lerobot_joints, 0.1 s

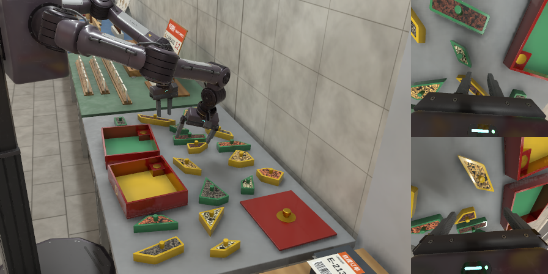R joints 71 52 -91 72 -70 18 45, 506 -279 107, -10 40 -91, -89 37 26, 110. L joints 91 -3 -128 60 -55 18 -118, 547 4 91, 1 0 -100, -99 13 -1, 36. Torso joints 829. Base. Camera -282 -1419 795, 53 72 -44, 81 -58 4
{"right_j1.pos": 71.4, "right_j2.pos": 51.6, "right_j3.pos": -90.5, "right_j4.pos": 71.6, "right_j5.pos": -69.6, "right_j6.pos": 18.1, "right_j7.pos": 44.5, "right_grip.pos": 100, "left_j1.pos": 90.5, "left_j2.pos": -2.9, "left_j3.pos": -128.1, "left_j4.pos": 60.5, "left_j5.pos": -55.4, "left_j6.pos": 17.7, "left_j7.pos": -118.3, "left_grip.pos": 33, "t1.pos": 828.8, "forward.pos": 0.0, "left.pos": 0.0, "turn_left.pos": 0.0}

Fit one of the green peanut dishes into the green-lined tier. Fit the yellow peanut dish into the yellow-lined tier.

{"right_j1.pos": 78.9, "right_j2.pos": 44.3, "right_j3.pos": -99.0, "right_j4.pos": 69.5, "right_j5.pos": -69.5, "right_j6.pos": 15.9, "right_j7.pos": 39.0, "right_grip.pos": 100, "left_j1.pos": 90.6, "left_j2.pos": -2.9, "left_j3.pos": -128.0, "left_j4.pos": 60.7, "left_j5.pos": -55.5, "left_j6.pos": 17.7, "left_j7.pos": -118.2, "left_grip.pos": 33, "t1.pos": 827.6, "forward.pos": 0.0, "left.pos": 0.0, "turn_left.pos": 0.0}
